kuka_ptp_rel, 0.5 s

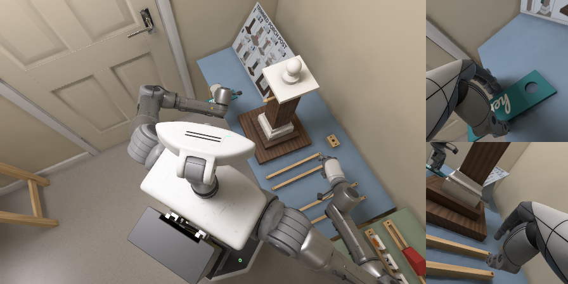R joints -6 67 -42 116 -15 -8 62, 464 -298 768, 31 21 -93, 76 54 37, 18, tips 15 27 134, 16 75 135, 7 47 80, -11 43 71. L joints 35 45 -74 94 17 -85 123, 594 314 661, 0 1 -100, -59 -81 -1, 62, tips 12 -13 134, 25 -90 135, 6 -92 135, -11 -44 68. Torso joints 719. Base. Camera -39 -141 1997, 27 25 -93, 51 -86 -8

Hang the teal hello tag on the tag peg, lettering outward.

R: PTP_REL {A1 0.07, A2 -0.03, A3 -0.05, A4 -0.10, A5 0.03, A6 0.04, A7 -0.01}
R: GRIP(17.4)
L: PTP_REL {A1 -1.96, A2 6.09, A3 1.26, A4 9.76, A5 0.74, A6 -3.31, A7 1.57}
L: GRIP(68.1)
L: SET_thumb({thumb_x 0.5, thumb_y 5.8, thumb_z 0.1})
L: SET_index({index_x 1.1, index_y -3.3, index_z 0.0})
L: SET_middle({middle_x 0.0, middle_y -2.9, middle_z 0.1})
L: SET_ring({ring_x 0.0, ring_y 0.1, ring_z 5.0})
